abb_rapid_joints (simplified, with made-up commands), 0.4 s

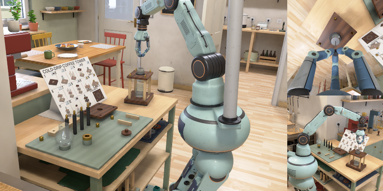R joints 58 33 76 5 69 -53, 310 -486 302, 0 0 -100, 99 -12 0, 7, tips 0 -10 145, 12 7 145, -9 6 146. Torso joints 309. Base. Camera 262 1290 657, 1 -94 -33, -100 -3 4
MoveAbsJ [58.0,32.5,75.7,4.5,69.2,-52.8], v10, fine, tool0;
g_MoveTo 7.4;
Set_thumb [0.0,-10.4,145.2];
Set_index [11.9,6.5,145.3];
Set_middle [-9.5,5.9,145.8];
Set_torso [309.5];
Set_base [0.0,0.0,0.0];

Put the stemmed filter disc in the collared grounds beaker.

MoveAbsJ [57.7,34.4,78.7,4.7,64.1,-52.9], v100, fine, tool0;
g_MoveTo 5.4;
Set_thumb [0.0,5.3,135.9];
Set_index [-10.3,-5.3,130.2];
Set_middle [13.6,-6.2,128.7];
Set_base [0.0,-0.1,0.0];
